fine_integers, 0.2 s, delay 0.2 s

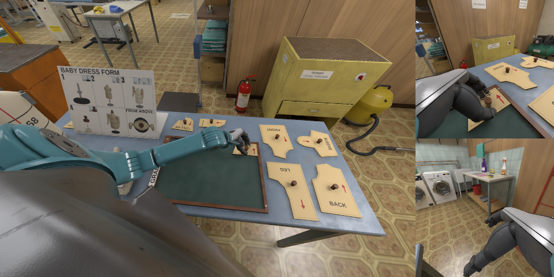R 294 -311 89, 64 -18 -75, -33 -94 -6, 96, tips 15 -12 123, 21 106 124, 4 106 125. L 538 154 31, 25 -55 -80, -93 -38 -3, 36, tips 15 -21 124, 21 -72 125, 4 -72 126. Base. Head 38 50. Camera 126 47 566, 50 39 -77, 61 -79 0
29376,-31135,8867,28307,-5159,10853,9600,1501,-1200,12308,2122,10562,12426,404,10631,12533,53824,15353,3135,22328,-15231,7771,3634,1466,-2093,12449,2138,-7209,12514,384,-7245,12564,0,0,0,6574,8804

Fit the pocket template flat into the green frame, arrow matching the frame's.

29376,-31133,8867,28308,-5159,10853,9600,1500,-1198,12309,2123,10560,12426,403,10630,12534,53803,15341,4757,22329,-15230,7770,3676,1483,-2085,12452,2134,-7288,12515,388,-7254,12561,2,-9,0,6569,8805
